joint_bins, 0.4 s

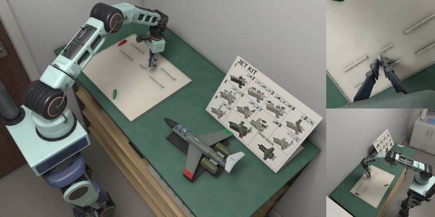R joints -18 66 -4 61 10 60 25, 611 187 33, -13 4 -99, 25 97 0, 13. Torso joints 456. Base. Camera -74 -754 1203, 38 47 -80, 78 -62 0

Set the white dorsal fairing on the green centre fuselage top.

133 107 130 145 121 133 108 20 128 128 128 128
